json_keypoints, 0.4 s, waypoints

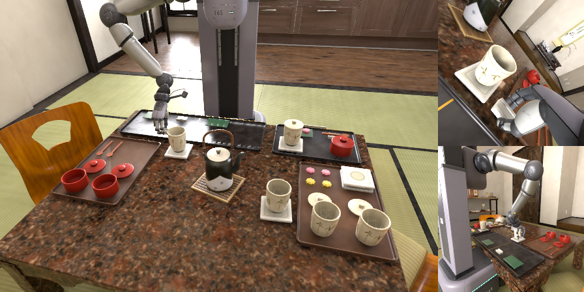R 265 -250 392, 0 0 -100, 98 -17 0, 24, tips 13 21 104, 20 58 105, 5 57 106, -8 34 49. Base. Camera 1207 76 996, -81 -8 -58, -8 100 -3
{"arm": {"points": [265.9, -249.6, 511.5, 243.9, -246.1, 391.6, 287.0, -253.7, 391.4], "thumb": [12.8, 21.3, 104.2], "index": [20.1, 57.9, 105.1], "middle": [5.0, 57.4, 105.5], "ring": [-8.3, 33.9, 48.8]}, "base": [0.0, 0.0, 0.000]}

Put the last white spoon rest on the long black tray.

{"arm": {"points": [209.4, -142.6, 516.0, 194.6, -140.2, 396.1, 223.1, -145.2, 396.0], "thumb": [13.5, 31.9, 101.7], "index": [19.3, 53.9, 104.3], "middle": [4.8, 51.6, 103.9], "ring": [-8.3, 35.3, 47.6]}, "base": [0.1, -0.1, 0.001]}
